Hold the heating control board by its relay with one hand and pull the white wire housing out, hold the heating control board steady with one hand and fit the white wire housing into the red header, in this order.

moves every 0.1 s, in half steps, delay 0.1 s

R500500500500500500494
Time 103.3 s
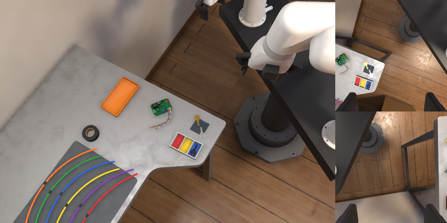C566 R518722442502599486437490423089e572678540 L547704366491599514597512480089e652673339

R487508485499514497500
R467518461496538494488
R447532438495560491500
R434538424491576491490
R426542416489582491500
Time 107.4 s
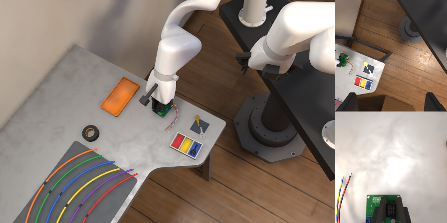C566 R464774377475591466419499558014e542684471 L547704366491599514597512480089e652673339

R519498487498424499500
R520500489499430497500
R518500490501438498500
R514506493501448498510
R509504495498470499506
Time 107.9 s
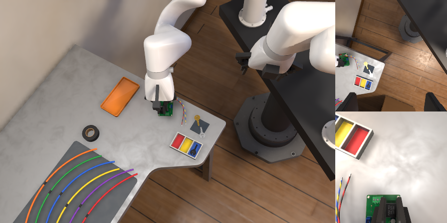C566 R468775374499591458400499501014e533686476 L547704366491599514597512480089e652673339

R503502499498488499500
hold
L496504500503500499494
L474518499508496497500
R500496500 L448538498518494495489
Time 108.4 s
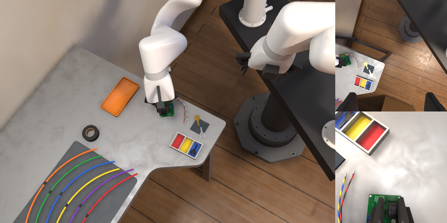C566 R469775373505591458401500488020e530688476 L547704366491599515597512480087e652673339

R499468502503502499500 L424558498526492492500
R500438504504510500500 L413566498533490491492
R502430510515536500500 L406570499535488492500
R509458519529564498500 L406570499534488493491
R514484522538582493500 L404570498534488493500
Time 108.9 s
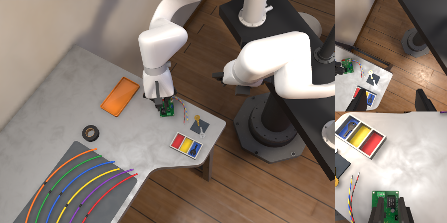C566 R469766374501592461400500497020e534684477 L530717365496594534599508489069e638670345

R511488525540588490503 L404572498536490494492
R510494527538590484500 L404570498535490496500
R513498526536588479500 L403570495537490497492
R516498523532588473500 L402570497537490497500
R513496524527588470500 L404570498537490497491
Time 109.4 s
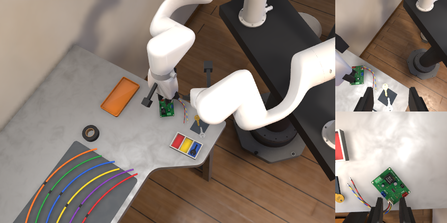C566 R473763380496600493423501564023e539686469 L506733365497581559600504499046e610674357

R517500521522584466500 L404568498536490499500
R516502518517578468500 L404570498536490499492
R511520514511560472500 L404572498538490500500
R508532510506540481500 L409574502537490501495
R505530504503520488500 L421576510532492502500e427588471
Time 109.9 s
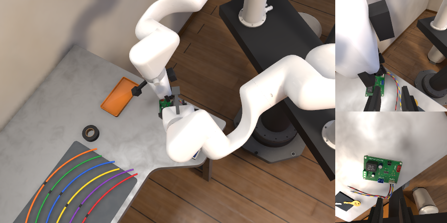C566 R476763385521598504479500598023e533696462 L483750365494562579600501507030e583691355

R504514502 L438574520523494502500
L461566528514496502500
L480556528
L494532519
R500502500
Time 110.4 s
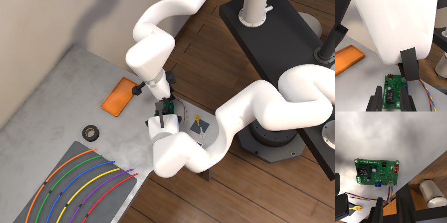C566 R477767385526597503488500599023e531697462 L470767369490547587599500511026e571707351

hold
hold
hold
L497516516500504500495
L496532529500508500500
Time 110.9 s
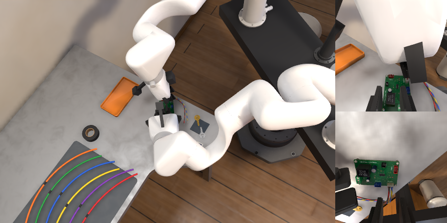C566 R477767385526597503488500599023e531697462 L470768370489547588599500512026e571707351

L496542533501508498500
L498534519500504500500
L498518505
R500500500500500500497 L500510504500502500479
R500508500500502500500
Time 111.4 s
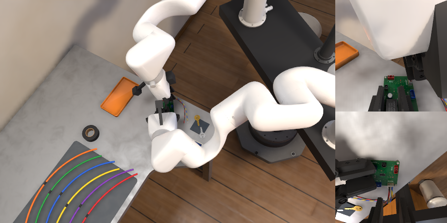C566 R477767385526597503488500599023e531697462 L469775375493547588600500508021e568712352

R500516500500504500500 L500502500
R502522501500506500500 L503510497
R500522500 L505518498499500497500
R501520498500504500500 L508528497498500495500
R501520498500504500500 L511538496497500492500
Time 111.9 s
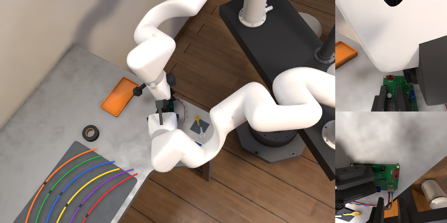C566 R477770385526597503491500600020e531697462 L469776375494547588600500507014e568712352

R503514499500504500500 L513544495
R500506500 L515548496
hold
hold
hold
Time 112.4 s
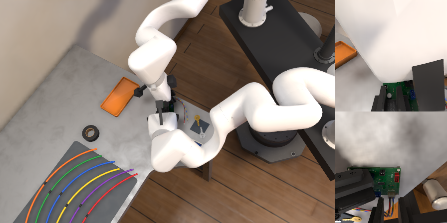C566 R477773385526597502493500600020e531697462 L469776375494547588600500507014e568712352

hold
R500506500500502500497
R500512500 L513548495
R500514500
R500512500 L511546496
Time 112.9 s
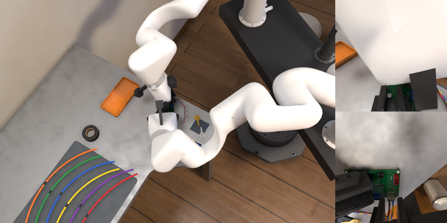C566 R477774385526597502494500600017e531697462 L469776375494547588600500507014e568712351

R500508500
hold
R498502499
hold
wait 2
R498500499500500500482
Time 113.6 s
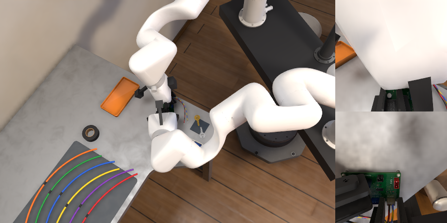C566 R477776385526597502494500600017e531697462 L469776375494547588600500506014e568713351

hold
hold
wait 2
R498498499
R499494497
R497490497497500501500
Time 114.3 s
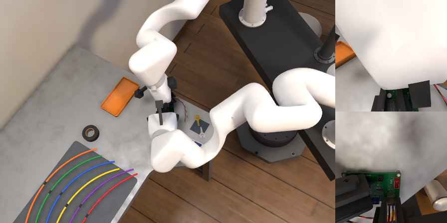C566 R477776385526597502494500600011e531697462 L469776375494547588600500506014e568713351

R497486497
R495482496
R496480494
R495476496
R496472498499504502500
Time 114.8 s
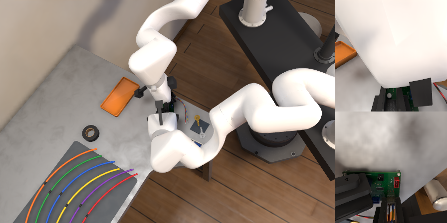C566 R477775385526597501494500600011e531697462 L469776375495547588600499506014e568713351

R493472501499528502500
R494490508503554499500
R492508514502574495500 L511546496
R485498509501582498500
R481498507500586500500
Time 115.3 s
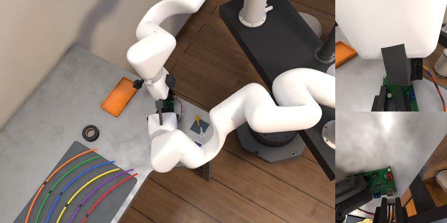C566 R476771386525597494524500597011e533693465 L469776375495547588600500506014e568713351

R484506506500584500500
R484504501500584500500
R481502498499586502500
R481504498500586500500
R481506498500582500500
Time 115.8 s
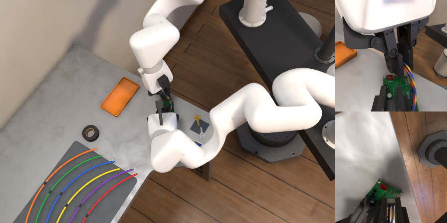C566 R471770387515597479583500556011e539686469 L469776375495547588600500506014e568713351

R481510498500570500500
R488516497501554503500
R495516498502530501500
hold
R496500500499502502500
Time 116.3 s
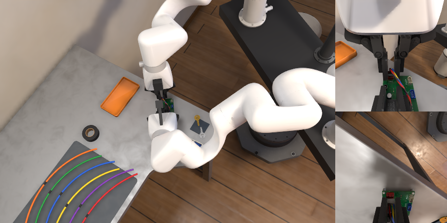C566 R468773386502597474600500506011e543684469 L469776375495547588600500506014e568713351

hold
R500502500500500500500
hold
hold
R500502500
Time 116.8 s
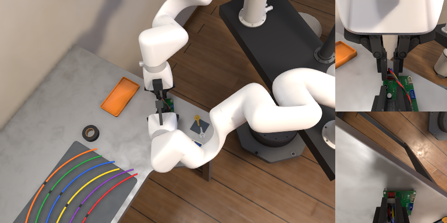C566 R468773386501597474600500506011e544684469 L469776375495547588600500506014e568713351

hold
R500504500
R500506500
R500508500
R500508500
R500506500
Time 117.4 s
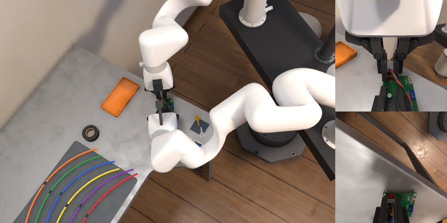C566 R468774386501597474600500506011e544684469 L469776375495547588600500506014e568713351

R500508500
R500510500
R502512501
R502514501501500498500
R501514503
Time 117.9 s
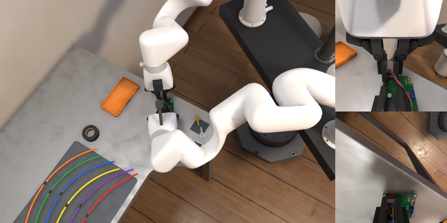C566 R468774386501596474600500506011e543684469 L469776375494547588600500506014e568713351

hold
R503514503503500499500
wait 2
R503518503
R503522503
R505526504503500497500
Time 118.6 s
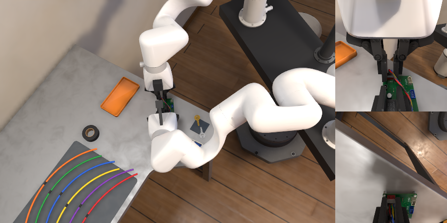C566 R468774386501596474600500506011e543684469 L469776375494547588600500506014e568713351

R505530504
R506532505e500510485
R506534507
R506534507506498496500
hold
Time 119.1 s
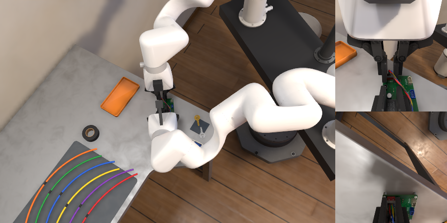C566 R468775386501596473600500506011e544685468 L469776375494547588600500506014e568713351

hold
hold
R505518504501500498500
R503510503
R502504501500500500500
R500498500
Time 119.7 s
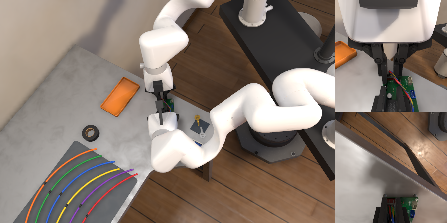C566 R468776386502597474600500506011e544685468 L469776375494547588600500506014e568713351

R498496499500500500500
R498494499
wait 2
R498496499 L508534497496498494500
R500500500 L503522497497498497500
L501510498498498499500
L498502499500498500510
L498500499500498500506
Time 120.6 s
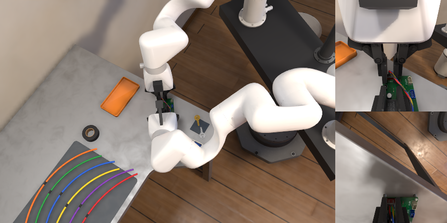C566 R468776386502597474600500506011e544685468 L469776375494547588600500506014e568713351

hold
hold
L500496496
L501484478e501500498
L502470457
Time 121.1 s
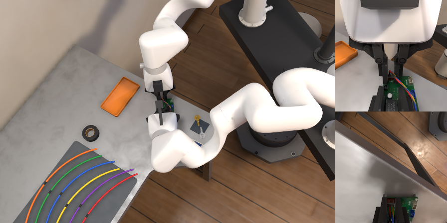C566 R468776386502597474600500506011e544685468 L469776375494547588600500507020e568712351

L503462435
R500500500500500500510 L506462430500500500508
R500500500500500500508 L505460426496500498500
L506456430494502499519
L504452434491502500500
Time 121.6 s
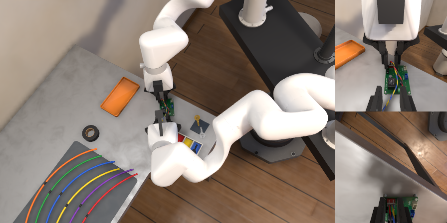C566 R468776386502597474600500506021e544685468 L470768361493548588600500508028e569712345

R500496500 L504460443489500499500
R500470500 L502474466
R500438504500500500510 L501488487
R506410520
R517410541500500500521
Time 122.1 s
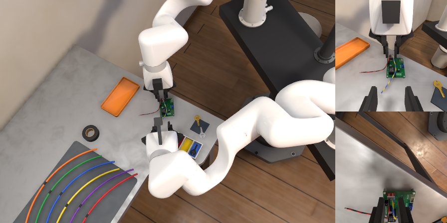C566 R468770386501596474600500506019e545683469 L471759350494553585600500507040e570712340

R524424553
R521440551
R516470536
hold
hold
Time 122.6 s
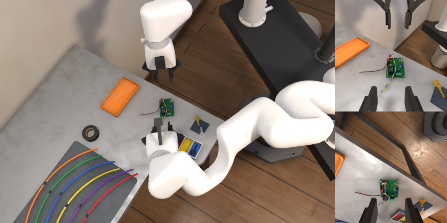C566 R472754397501596473600501506040e552676481 L471760350494553585600500507040e570712339

hold
hold
hold
R500500500
hold
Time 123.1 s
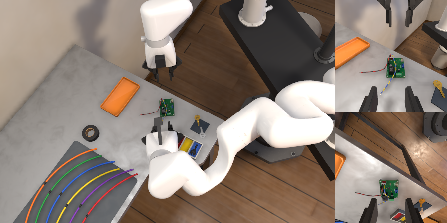C566 R472754397501596474600500506040e552676481 L471760350494553585600500507040e570712339

hold
hold
hold
hold
hold
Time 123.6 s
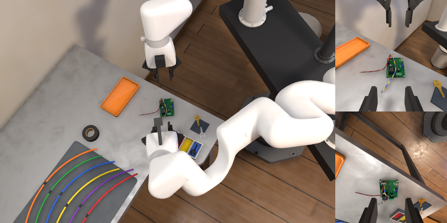C566 R472753397502596474600500506040e552676481 L471760350494553585600500507040e570712339

done
